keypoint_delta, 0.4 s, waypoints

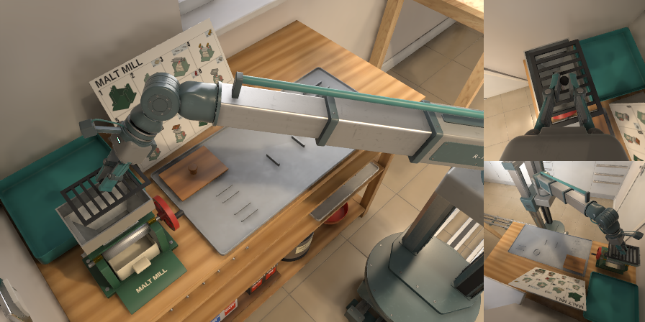R -287 674 466, -60 74 -30, -44 0 90, 14. Base. Camera 970, -1 79 61, 100 1 0

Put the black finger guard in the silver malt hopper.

R495513475494501513507501487 B500500500
